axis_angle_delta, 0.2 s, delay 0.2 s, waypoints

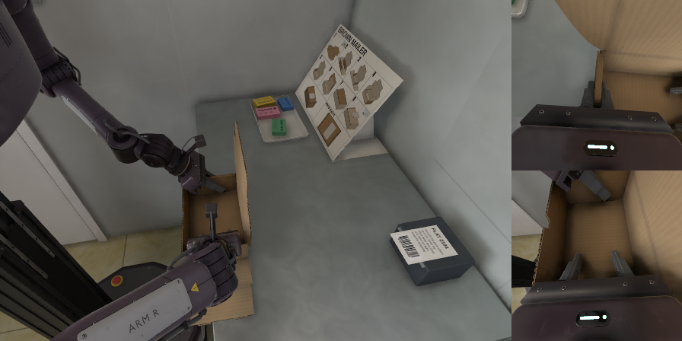R 381 -48 818, 1 72 -69, 100 0 1, 56. L 409 112 825, 66 -2 -75, -3 -100 0, 10. Base. Camera 417 -468 1456, 12 70 -71, 98 -19 -2

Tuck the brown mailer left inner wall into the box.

right position: -0.4 -0.6 0.1; rotation: 0.89 0.45 0.11 0.7; gripper: 5.6
left position: 0.0 -0.1 -0.8; rotation: -0.20 -0.59 -0.78 0.8; gripper: 0.0
base: 0.0 0.0 0.0
